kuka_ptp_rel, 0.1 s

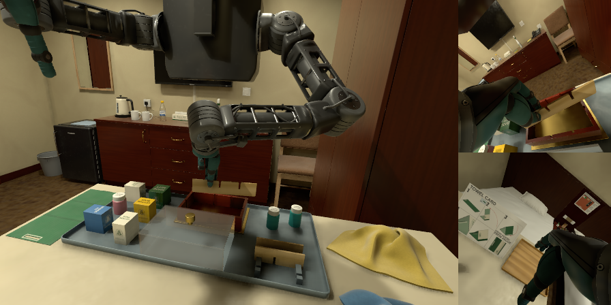R joints 90 33 -83 94 -122 79 -118, 629 -92 1212, 0 0 -100, 100 0 0, 96, tips 15 -12 123, 21 106 124, 4 106 125, -13 107 122. L joints 38 33 -67 103 88 -98 -101, 296 81 936, -7 -4 -100, 97 25 -8, 0, tips 15 -39 124, 25 -52 125, 6 -54 125, -11 -44 55. Torso joints 490. Camera 862 239 1204, -94 -18 -30, -20 98 4

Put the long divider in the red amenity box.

L: PTP_REL {A1 0.39, A2 -2.12, A3 -1.66, A4 -1.00, A5 -0.81, A6 -1.39, A7 -1.82}
L: GRIP(0.3)
